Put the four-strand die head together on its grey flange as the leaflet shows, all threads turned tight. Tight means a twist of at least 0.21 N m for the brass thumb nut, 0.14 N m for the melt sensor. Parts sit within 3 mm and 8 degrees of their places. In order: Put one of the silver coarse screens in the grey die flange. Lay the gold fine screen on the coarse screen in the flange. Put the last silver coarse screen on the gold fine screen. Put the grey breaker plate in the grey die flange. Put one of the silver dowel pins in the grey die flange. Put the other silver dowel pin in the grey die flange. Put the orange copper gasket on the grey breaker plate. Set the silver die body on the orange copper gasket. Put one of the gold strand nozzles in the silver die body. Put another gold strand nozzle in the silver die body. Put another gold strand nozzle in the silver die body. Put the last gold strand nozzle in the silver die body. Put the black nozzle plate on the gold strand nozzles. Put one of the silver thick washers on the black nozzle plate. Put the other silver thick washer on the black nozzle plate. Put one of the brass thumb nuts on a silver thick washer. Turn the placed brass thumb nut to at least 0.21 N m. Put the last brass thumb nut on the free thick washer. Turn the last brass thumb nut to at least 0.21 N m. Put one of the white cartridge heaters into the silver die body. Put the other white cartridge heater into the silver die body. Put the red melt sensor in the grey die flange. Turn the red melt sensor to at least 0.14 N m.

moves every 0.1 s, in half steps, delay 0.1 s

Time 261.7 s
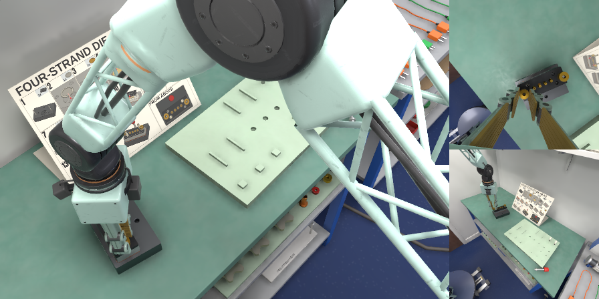C553 R445736372500600500500500600027e506558334

R500498500500524500500
R500498500500524500500
R500500500500522500500
R500500500500514500500
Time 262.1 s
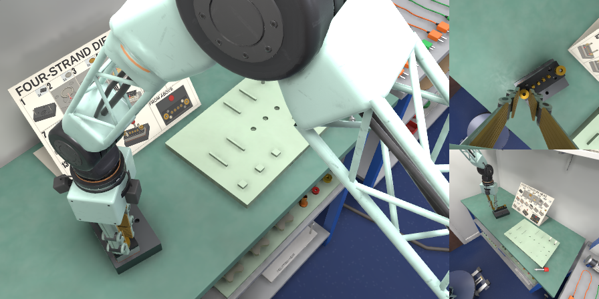C553 R445736372500600500516500599027e506558334

hold
hold
R500500500500500500510
hold
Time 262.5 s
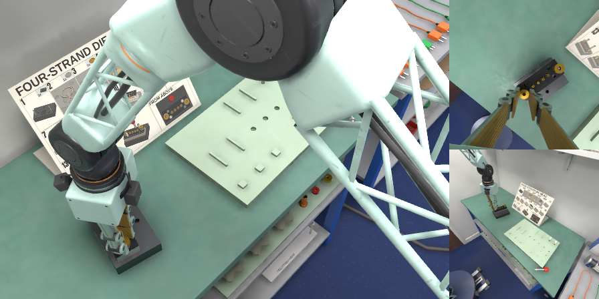C553 R445736372500600500520500598026e506558334

hold
hold
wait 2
R500482500
R503468503
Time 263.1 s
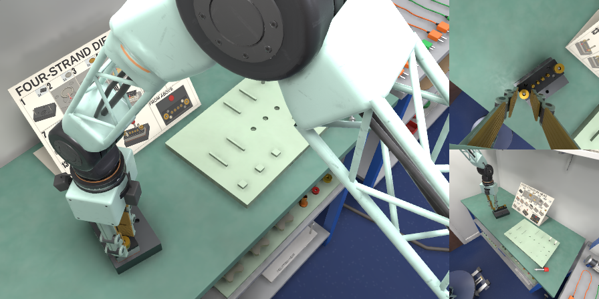C553 R445736372500600500520500598037e506558334

R511464518
R523476537
R537488563500500500500
R547492584500498500488
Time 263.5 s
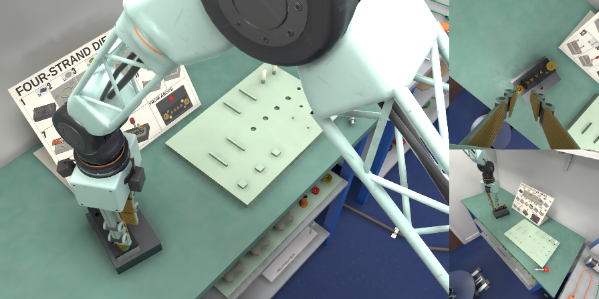C553 R448730377500600500520500598037e510555334

R555498596
R559500597
R559500597
R559498597503498499500
